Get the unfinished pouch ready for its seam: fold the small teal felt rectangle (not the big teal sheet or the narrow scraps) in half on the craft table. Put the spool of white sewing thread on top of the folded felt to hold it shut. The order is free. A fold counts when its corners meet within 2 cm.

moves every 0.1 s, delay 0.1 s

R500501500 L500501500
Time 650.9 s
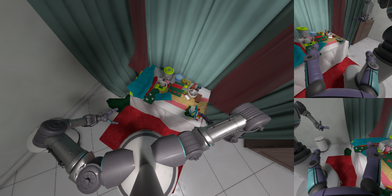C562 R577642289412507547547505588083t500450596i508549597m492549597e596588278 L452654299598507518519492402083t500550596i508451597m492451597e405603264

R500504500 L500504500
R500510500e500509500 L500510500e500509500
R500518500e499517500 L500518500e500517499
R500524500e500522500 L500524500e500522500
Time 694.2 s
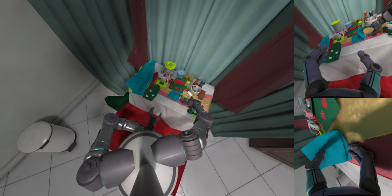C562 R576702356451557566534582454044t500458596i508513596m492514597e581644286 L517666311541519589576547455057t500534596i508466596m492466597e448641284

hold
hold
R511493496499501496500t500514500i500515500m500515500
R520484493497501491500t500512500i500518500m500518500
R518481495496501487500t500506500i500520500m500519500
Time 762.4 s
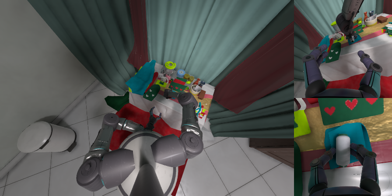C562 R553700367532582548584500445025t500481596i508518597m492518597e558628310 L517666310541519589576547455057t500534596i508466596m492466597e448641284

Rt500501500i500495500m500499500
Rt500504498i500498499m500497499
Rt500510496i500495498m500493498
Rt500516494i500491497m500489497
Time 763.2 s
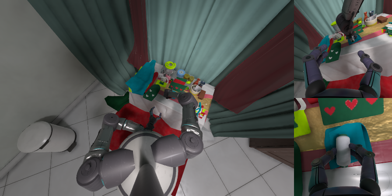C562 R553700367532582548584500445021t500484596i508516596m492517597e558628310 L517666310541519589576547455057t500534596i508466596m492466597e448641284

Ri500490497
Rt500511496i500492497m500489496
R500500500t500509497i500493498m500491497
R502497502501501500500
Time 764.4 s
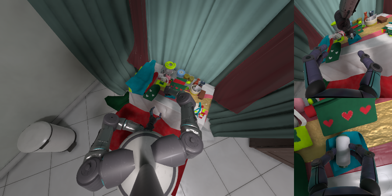C562 R556698371536582545578500438022t500483596i508515596m492517597e555628310 L517666310541519589576547455057t500534596i508466596m492466597e448641284

R494508501500494500500
R494507501500493500500
R495505500500494500500
R496503500500495500500
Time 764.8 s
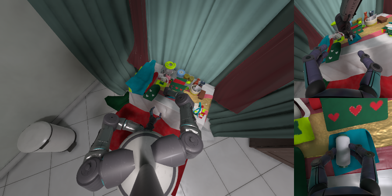C562 R553700371532582548584500445022t500483596i508515596m492517597e554630310 L517666310541519589576547455057t500534596i508466596m492466597e448641284

R497502500500496500500
R498502500
R499501500500499500500
hold
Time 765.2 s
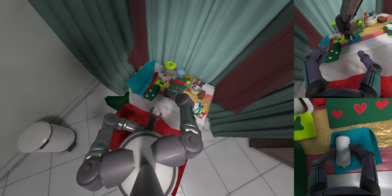C562 R552701371529582550586500449022t500483596i508516596m492517597e554631310 L517666311541519589576547455057t500534596i508466596m492466597e448641284

hold
Rt500507498i500495498m500494498
Rt500502500i500498500m500498500
Rt500499500i500501500m500501500
hold
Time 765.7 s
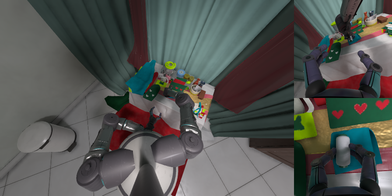C562 R552701371529582550586500449022t500483596i508516596m492517597e554630310 L517666310541519589576547455057t500534596i508466596m492466597e448641284

Rt500499500i500501500m500501500
Ri500501500m500501500
Rt500497500i500503500m500503500
Rt500494500i500507500m500506500
Rt500492500i500508500m500507500
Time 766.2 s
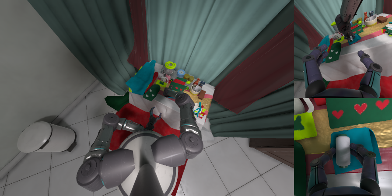C562 R552701371529582550586500449028t500480596i508519597m492520597e554630310 L517666310541519589576547455057t500534596i508466596m492466597e448641284

hold
Ri500504500
Rm500502500
hold
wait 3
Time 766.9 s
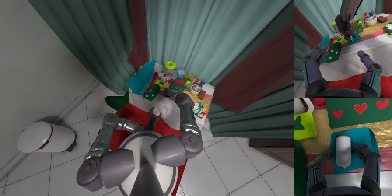C562 R552701371529582550586500449042t500473596i508526597m492526597e554630310 L517666310541519589576547455057t500534596i508466596m492466597e448641284

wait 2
R497502497
R495502494
R496503494
R498504497
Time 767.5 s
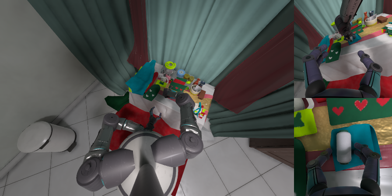C562 R551701370529582550586500449042t500473596i508526597m492526597e554630310 L517666310541519589576547455057t500534596i508466596m492466597e448641284

R499504499
R499504500
R499503499
R498501498
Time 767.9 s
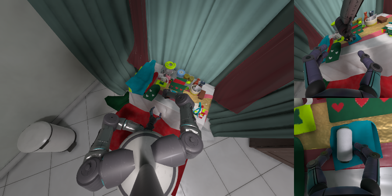C562 R550703369529582550586500449042t500473596i508526597m492526597e554631310 L517666311541519589576547455057t500534596i508466596m492466597e448641284

R498501498
R498501499
R498501499
hold
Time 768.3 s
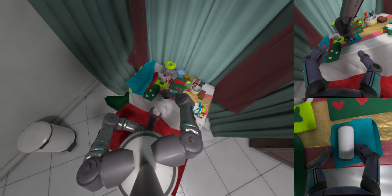C562 R549703369529582550586500449042t500473596i508526597m492526597e554630310 L517666310541519589576547455057t500534596i508466596m492466597e448641284

R500501500
hold
hold
R500502500
hold
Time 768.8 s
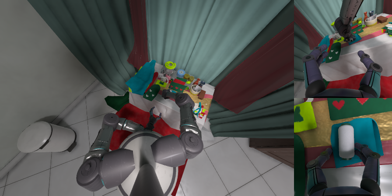C562 R549703368529582550586500449042t500473596i508526597m492526597e554630310 L517666310541519589576547455057t500534596i508466596m492466597e448641284

R499502499
R499502498
R499501498
R499501498
